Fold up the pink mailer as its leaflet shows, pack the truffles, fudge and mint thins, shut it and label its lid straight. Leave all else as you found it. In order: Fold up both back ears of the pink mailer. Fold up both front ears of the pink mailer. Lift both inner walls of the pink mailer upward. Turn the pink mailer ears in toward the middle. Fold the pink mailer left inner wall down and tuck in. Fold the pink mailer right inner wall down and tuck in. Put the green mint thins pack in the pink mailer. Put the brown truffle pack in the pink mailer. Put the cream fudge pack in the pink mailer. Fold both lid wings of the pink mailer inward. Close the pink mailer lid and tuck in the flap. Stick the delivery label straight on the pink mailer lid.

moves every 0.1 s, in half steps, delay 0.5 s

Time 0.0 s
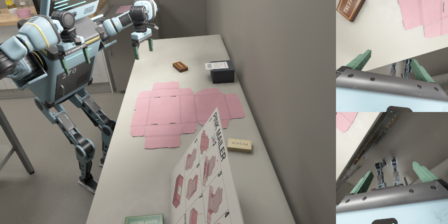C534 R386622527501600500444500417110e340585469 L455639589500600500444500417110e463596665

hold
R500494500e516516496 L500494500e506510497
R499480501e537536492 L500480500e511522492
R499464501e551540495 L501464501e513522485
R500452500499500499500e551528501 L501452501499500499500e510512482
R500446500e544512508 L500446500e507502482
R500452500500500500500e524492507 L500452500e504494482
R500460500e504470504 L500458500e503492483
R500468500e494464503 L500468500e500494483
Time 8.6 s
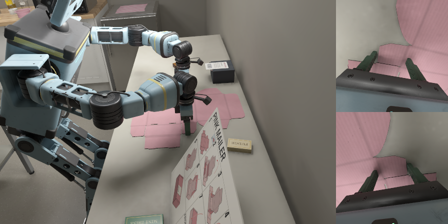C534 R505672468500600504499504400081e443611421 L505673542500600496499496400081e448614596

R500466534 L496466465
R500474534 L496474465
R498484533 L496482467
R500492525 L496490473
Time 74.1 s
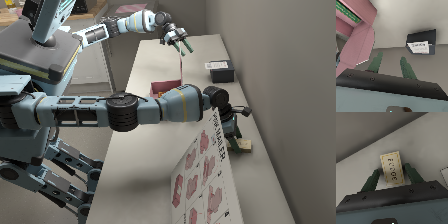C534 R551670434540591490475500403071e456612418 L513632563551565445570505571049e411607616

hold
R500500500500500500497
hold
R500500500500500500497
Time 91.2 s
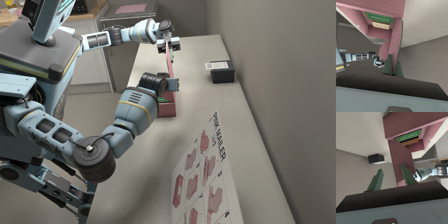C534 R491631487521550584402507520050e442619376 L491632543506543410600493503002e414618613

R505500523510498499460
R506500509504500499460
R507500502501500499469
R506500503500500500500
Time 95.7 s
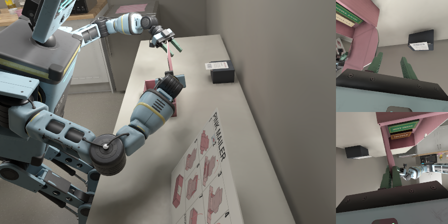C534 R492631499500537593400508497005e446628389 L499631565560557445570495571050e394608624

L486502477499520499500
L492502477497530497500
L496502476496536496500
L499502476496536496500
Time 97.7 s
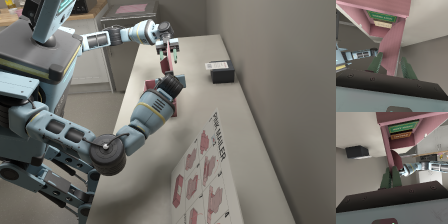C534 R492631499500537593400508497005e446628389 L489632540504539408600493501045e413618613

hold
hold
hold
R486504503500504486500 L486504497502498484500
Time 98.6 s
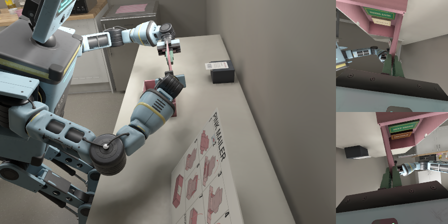C534 R491631499500538593400509496005e446628389 L490632539504537407600492501005e414619612

R473518504502502465500 L475518497499498465500
R474520505503502466500 L476520495499498465500
R476522504503502466500 L477522497499498465500
R479524504503500466500 L479522495499498465500
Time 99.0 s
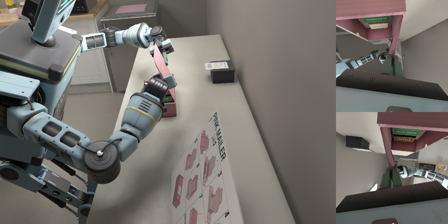C534 R485633499511536593407536497006e443629383 L483634539515535407593464501005e405621618

R480526505503500466500 L480524497499498465500
R482524504505500468500 L483524497499500467518
R489516505504502482500 L490516496499500482500
R496508504
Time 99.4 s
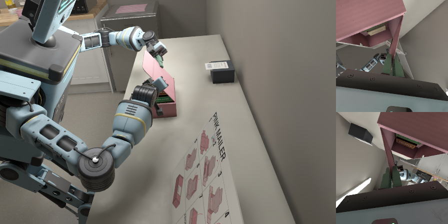C534 R479636499520531593420560497006e440631378 L478637539524530408580440501005e395622622

hold
hold
hold
L498498507499500499500
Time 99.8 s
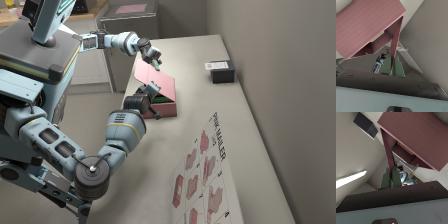C534 R475641499527525593438579497006e436637376 L473642539531524408562422500015e388624624

L487490538
L479478568501498501534
L484462561511490509500
L494448531522484514500
L503442503528482517500
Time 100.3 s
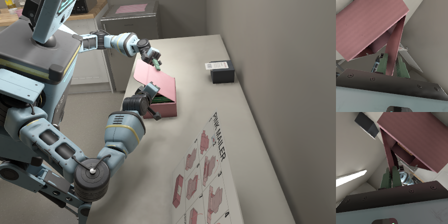C534 R475641499528524593439579498006e435639376 L473642539531523408562422501024e387625624

L509444486528480520500
L510446482528478520500
L509454472528478520500
L505464456531476523500e577484478
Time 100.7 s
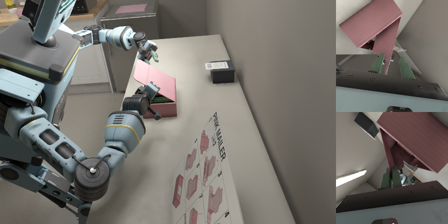C534 R475641499528524593439579498006e435639376 L470636550535530411565424500049e380618627

L501472443534472523500
L494488425535470522500
L486504405535470525500
L483510394536470526500
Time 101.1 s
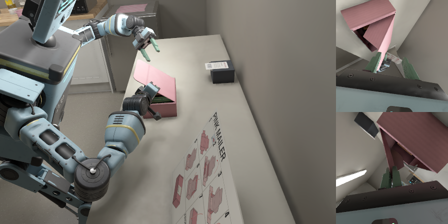C534 R475641499528524593439579498006e435639376 L471623547541553426576435495058e383611627

L480512396538472525500e632444380
L471522433524482516500
L466532477508492506500
R500502503500500500500 L470540501
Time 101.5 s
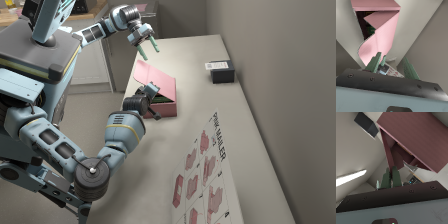C534 R475641499528524593439579498006e435639376 L471619532541576451587450496058e403607620

L477546503
L489552500
L500556500
L514554500
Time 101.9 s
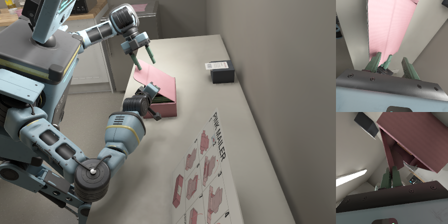C534 R475641499528523593439579498006e435639377 L466623514535590475593464502058e429598600

L525550500
L537542501
L542534501e503514494
L531522500e500506500
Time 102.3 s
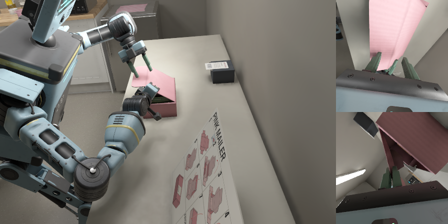C534 R474642499527524593440580497006e435639376 L462632514536590475593464503057e428603601

hold
L504504501
hold
R494504500 L504504501
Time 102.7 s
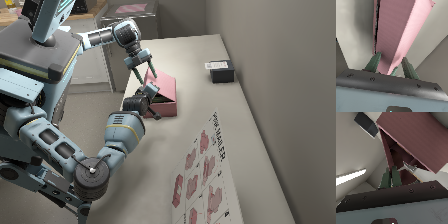C534 R475641499528524593440580498006e435639377 L468640514535590475593464502058e428608601

R492510500502498493500 L499512501499500490500
R487516501502498482500 L496520501499500479500
R486522500502498476500 L493524501500500475500
R486522500502498476500 L493522501500500472500
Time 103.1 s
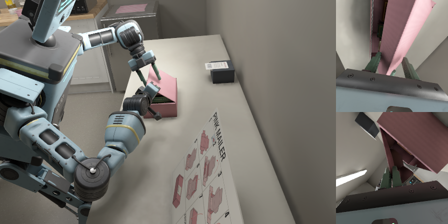C534 R475641499528524593439579498006e435639377 L470642515535590475593464502058e428609600

R486524500500498477500 L494522500500500472500e486540508
R487522501502500479500 L494522500499500476496e484554504
R490516501502498487500 L489514500502500493500e493548496
R493510501501498496500 L480504500501500513500e502528490
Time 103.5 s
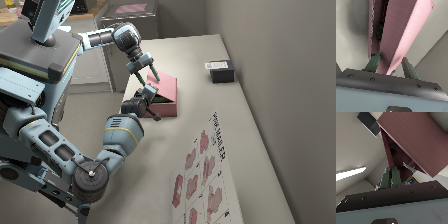C534 R474643499531520593448585499006e433642376 L469645515544587475590456502058e427611602

L477500500503498523500e509510489
R497504500500498500515 L476502501504498524500
L482502498501500516500
R503500500
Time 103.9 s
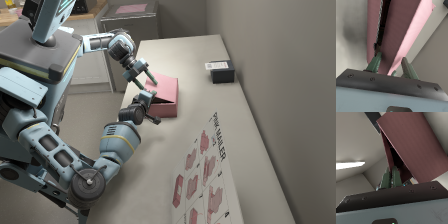C534 R472647499534514593463593499006e428648376 L467650515558578476581441502054e424619603

R501498501 L496504501500500503500
R500496497 L497504500
R492494474
R481488446
